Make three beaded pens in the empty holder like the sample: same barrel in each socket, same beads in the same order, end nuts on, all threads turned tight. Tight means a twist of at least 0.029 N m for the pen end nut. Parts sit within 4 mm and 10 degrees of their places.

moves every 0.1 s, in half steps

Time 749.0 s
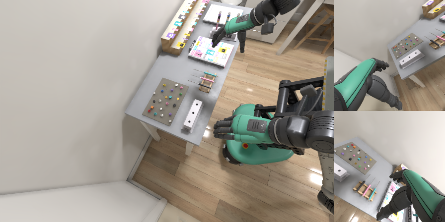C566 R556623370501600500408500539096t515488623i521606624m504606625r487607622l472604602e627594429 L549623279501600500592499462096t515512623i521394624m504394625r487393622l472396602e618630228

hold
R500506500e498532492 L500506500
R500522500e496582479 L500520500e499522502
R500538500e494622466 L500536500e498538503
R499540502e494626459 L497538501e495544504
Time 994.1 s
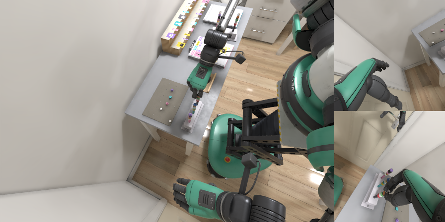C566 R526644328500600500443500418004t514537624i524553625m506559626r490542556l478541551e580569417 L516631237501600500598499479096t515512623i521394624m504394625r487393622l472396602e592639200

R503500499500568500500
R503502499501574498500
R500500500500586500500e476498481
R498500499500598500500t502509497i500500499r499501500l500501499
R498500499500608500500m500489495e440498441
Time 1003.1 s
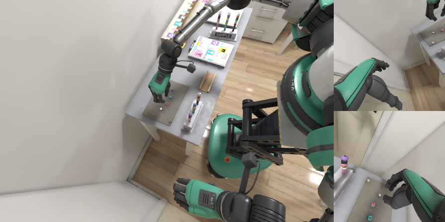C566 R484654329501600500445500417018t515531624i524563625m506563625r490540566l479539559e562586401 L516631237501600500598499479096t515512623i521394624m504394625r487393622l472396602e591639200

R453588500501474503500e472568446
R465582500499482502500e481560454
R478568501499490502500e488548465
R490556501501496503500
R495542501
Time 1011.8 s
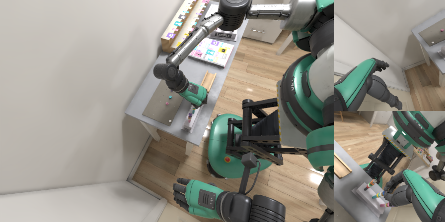C566 R520641317500600500598500480003t515537624i524554625m506556625r490543556l478542550e551589377 L516631237501600500598499479096t515512623i521394624m504394625r487393622l472396602e591639200

hold
R501508498i499496499m500493497
R499514497500504500500t500510497
R499512497500526500500
R500504500500552500500
R501502503500582500500e524504573
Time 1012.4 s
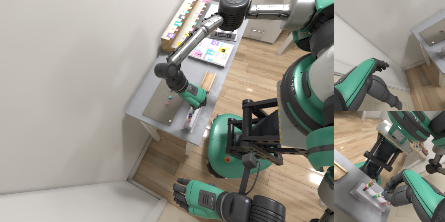C566 R520643317500600500593500463003t515537624i524553625m506556625r490543556l478542550e552591381 L516631237501600500598499479096t515512623i521394624m504394625r487393622l472396602e591639200

R501502503500604500500
R501502503500616500500e550496604
R503502502498618499500
R503502502498620499500e558478590
R503502499498618499500
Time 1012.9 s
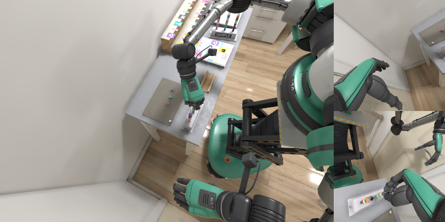C566 R520643317500600501522501402003t515537624i524553625m506556625r490543556l478542550e564589404 L516631237501600500598499479096t515512623i521394624m504394625r487393622l472396602e591639200

R503500499497606501500e544446552
R503500499497592501500
R503502499498584499500
R503502499500580500500e511442502
R504502500500580500500
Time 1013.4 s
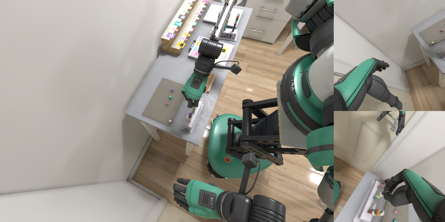C566 R520643317500600500444500417003t515537624i524553625m506556625r490543556l478542550e571576411 L516631237501600500598499479096t515512623i521394624m504394625r487393622l472396602e591639200

R503502499500582500500
R501502498500592500500e475494471
R499502497500602500500
R499500497500612500500e449492430
R498500499501616498500
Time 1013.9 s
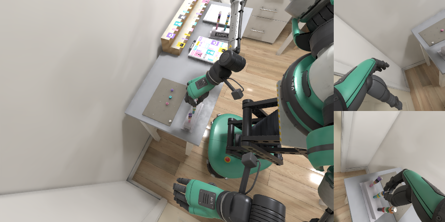C566 R520643317500600499401500486003t515537624i524553625m506556625r490543556l478542550e564573402 L516631237501600500598499479096t515512623i521394624m504394625r487393622l472396602e592639200

R498500499501618498500e443504401
R501502498501616498500
R501500498501598498500
R501500498501574498500e476512435
R503500499501542498500
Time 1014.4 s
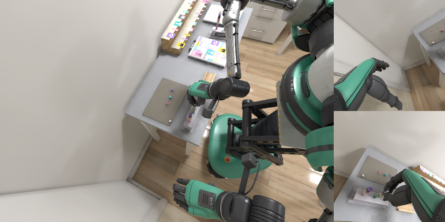C566 R520643317499600499426500568003t515537624i524553625m506556625r490543556l478542550e553575381 L515631237501600500598499479096t515512623i521394624m504394625r487393622l472396602e591639200

R504500500501518498500
hold
hold
hold
R500502500500504500500t500505498i499498499m500496498
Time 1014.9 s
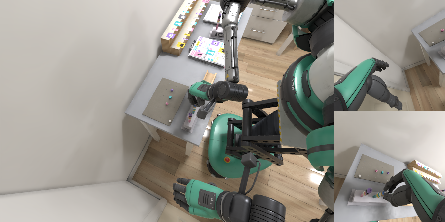C566 R520643317500600500432500573003t515537624i524553625m506556625r490543556l478542550e553575379 L515631237501600500598499479096t515512623i521394624m504394625r487393622l472396602e592639200

Rt500501500i500500501m500499500
R500502500500482500500t500499500i500501500m500501500
R500502500500450500500t500499500i500502500m500502500
R501502503500416500500t500498500i500502499m500503500
R503500502500394500500t500498500i500503500m500504500e540480586
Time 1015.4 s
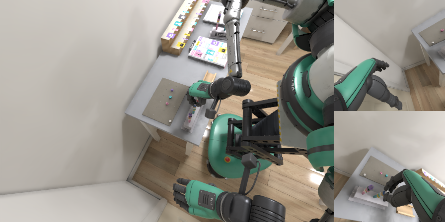C566 R520643317500600500414500550007t515534625i524555626m506558625r490543556l478542550e555574386 L515631237501600500598499479096t515512623i521394624m504394625r487393622l472396602e592639200

R503498502500384500500t500495499i500508499m500507500r500498503l501498502
R502498501500382500500i500507500m500504500r500497504l501498505e556494594
R501498503499380502500t500498500i500505500r500498506l500499504
R501498503497382501500l500499506e553490564
R499498502497398501500
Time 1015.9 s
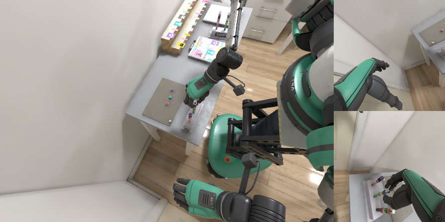C566 R521644317501600501412501452018t515530624i524563625m506563625r490540562l478540555e568572407 L516631237501600500598499479096t515512623i521394624m504394625r487393622l472396602e591639200

R497496501497414501500r500500502l501499504
R497498501497422501500r500500502
R496498500499424502500r500500502
R495498501499424502500r500500502e492556505
R497498501499422502500r500500502e484582495
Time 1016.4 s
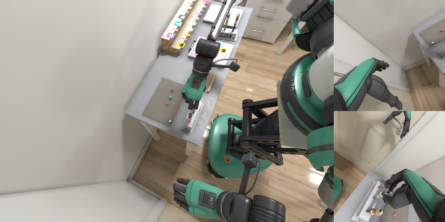C566 R520643317500600501465501406017t515531625i524563625m506563625r490540565l479539559e570577410 L516631237501600500598499479096t515512623i521394624m504394625r487393622l472396602e592639200

R499500502500410500500e472590476
R500502500500394500500
R498500499500384500500
R497498498500380500500e444518411
R498500496500380500500
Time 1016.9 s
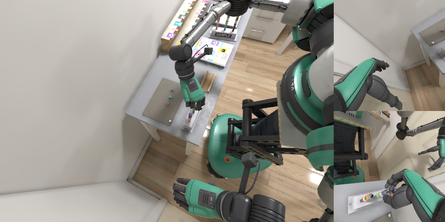C566 R520644317500600500552500415017t515531625i524563625m506563625r490540566l479539559e560592397 L515631237501600500598499479096t515512623i521394624m504394625r487393622l472396602e591639200

R499500497502380501500t500503500i500498500m500499500e449486393
R500502500503380502500t500506500i500495500m500496500
R497500501502382504500e469476400
R498500499503398502500t500506500i500495500m500496500e480472416
R498498499503420502500t500505500i500495500m500495500e488464437
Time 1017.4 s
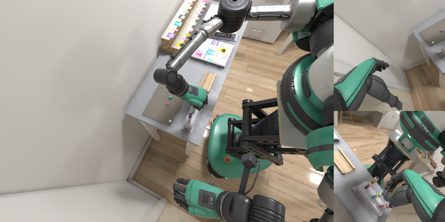C566 R520644317501600499600499498008t515536625i524558626m506559625r490540566l479539559e550589373 L515631237501600500598499479096t515512623i521394624m504394625r487393622l472396602e591639200

R499498502503452502500t500501500i500495500
Rt500503499i499498500m500500499
R499500502502516501500t500509497i499498499m500499499r500500499l500501499
R499500502502544501500t501514495i499497498m500498498r500500497l501500497
R499500502500576500500t501510497e509504552
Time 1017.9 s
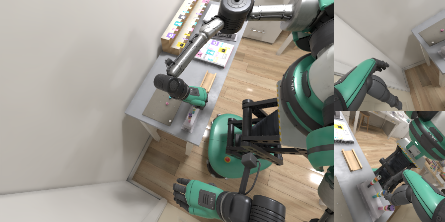C566 R520644317500600500600500506004t515538624i524557626m506558625r490540565l479539558e550587371 L515631237501600500598499479096t515512623i521394624m504394625r487393622l472396602e591639200

R501500503500600500500t501508497m500496498r500500497l501500497
R501498503500614500500t501508497i498495498m500495498r500500497l501500497
R503498502497618501500
R503498502497620501500t501509497r500500497l500500498
R502498501498620499500r500501497l500500498e553488599
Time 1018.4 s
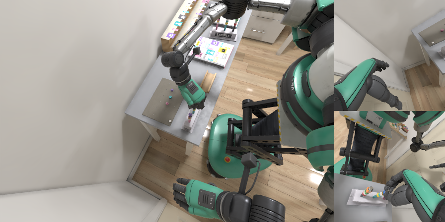C566 R520644317500600501562501422004t515538624i523557625m506558625r490540561l479539554e558589394 L515631237501600500598499479096t515512623i521394624m504394625r487393622l472396602e592639200

R502498501498618499500
R503498499499616502500e553458571
R503498499497606501500r500501498l500501499
R503498499497590501500
R503500499499580502500e522436513
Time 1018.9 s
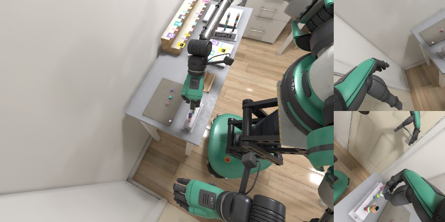C566 R520644317500600500473500404004t515538624i523556625m506558625r490541557l479540552e569579410 L516631237501600500598499479096t515512623i521394624m504394625r487393622l472396602e592639200

R504498498500576500500r499501499l500501499e510428494
R504498498498574499500
R503500499498574499500e497462482
R501500498500582500500
R498498499500592500500
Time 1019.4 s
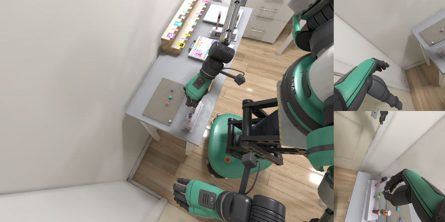C566 R521644317500600500419500441004t515538624i523556625m506558625r490542557l478541551e570567407 L516631237501600500598499479096t515512623i521394624m504394625r487393622l472396602e591639200

R498498499500602500500e461498449
R499500497500610500500
R499500497500616500500e445498409
R499500497501620498500
R498498499501612498500
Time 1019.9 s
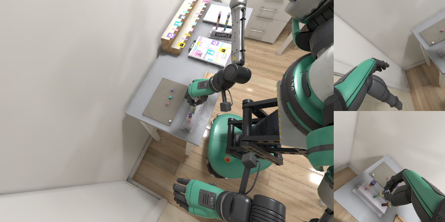C566 R520643317500600499405500532004t515538624i523556625m507558625r490542557l478541551e558567389 L516631237501600500598499479096t515512623i521394624m504394625r487393622l472396602e591639200

R501500498501592498500e467518422
R500500500503566499500
R502500501503534499500
R502500501
hold
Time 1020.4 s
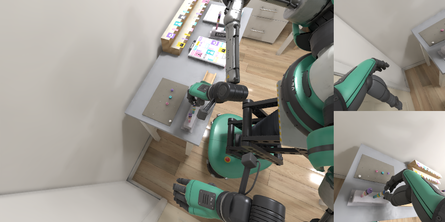C566 R520643317499600500432499573004t515538624i523556625m507558625r490542557l478541551e553570378 L516631237501600500598499479096t515512623i521394624m504394625r487393622l472396602e592639200

hold
R500498500498504499500t501506498i500497499m500497499l500501500
Rt500501500i500499500m500499500l500501500
R500500500500482500500t500499500i500501500m500501500l500499500
R502500501500452500500t500498500i499502500m500502500l500499500
